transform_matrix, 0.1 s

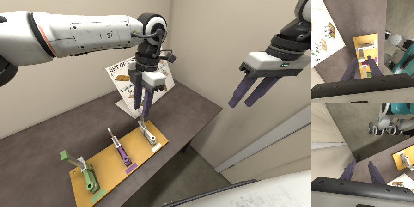R 339 -370 1068, 0 0 -100, 15 99 0, 50. L 424 -25 1023, -10 20 -98, -89 -45 0, 42. Base. Camera 149 -18 1337, 68 -15 -72, -22 -97 0
right matrix: -0.989 0.148 0.004 0.339 0.148 0.989 0.003 -0.370 -0.003 0.003 -1.000 1.068; gripper: 0.050
left matrix: 0.437 -0.894 -0.099 0.424 -0.872 -0.448 0.198 -0.025 -0.221 0.000 -0.975 1.023; gripper: 0.042
base: 0.000 0.000 0.000

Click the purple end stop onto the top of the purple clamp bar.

right matrix: -0.989 0.148 0.004 0.339 0.148 0.989 0.003 -0.370 -0.004 0.003 -1.000 1.068
left matrix: 0.465 -0.880 -0.101 0.417 -0.859 -0.476 0.189 -0.011 -0.214 -0.001 -0.977 1.048
